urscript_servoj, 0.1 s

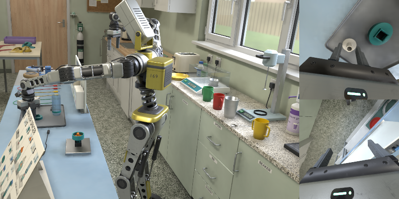R joints 151 49 -123 105 129 -98 47, 364 -239 1250, 0 0 -100, 0 100 0, 110. L joints 84 42 -108 50 -79 70 -14, 554 399 893, 0 1 -100, -35 -94 -1, 42. Torso joints 475. Base. Camera -654 1704 1595, 33 -89 -31, -93 -37 6
servoj([2.6382, 0.8580, -2.1396, 1.8288, 2.2601, -1.7128, 0.8245]) # right
rq_move(0) # right
servoj([1.4598, 0.7383, -1.8855, 0.8711, -1.3826, 1.2200, -0.2483]) # left
rq_move(158) # left
set_torso([0.475])
set_base([0.000, 0.000, 0.0000])

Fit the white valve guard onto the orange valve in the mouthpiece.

servoj([1.4549, 0.7314, -1.8791, 0.8493, -1.3695, 1.2307, -0.2665]) # left
rq_move(216) # left
set_base([0.000, 0.000, -0.0003])
